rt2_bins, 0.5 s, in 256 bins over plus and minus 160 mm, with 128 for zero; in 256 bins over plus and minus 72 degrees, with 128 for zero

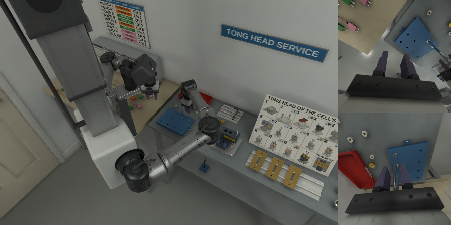R 501 125 132, 0 0 -100, -90 -44 0, 26. L 334 273 204, 0 0 -100, 83 -56 0, 34. Base. Camera -13 -735 1215, 27 62 -74, 87 -48 -8

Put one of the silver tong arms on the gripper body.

0 128 128 128 128 128 128 255 128 128 128 128 128 128 163 128 128 128
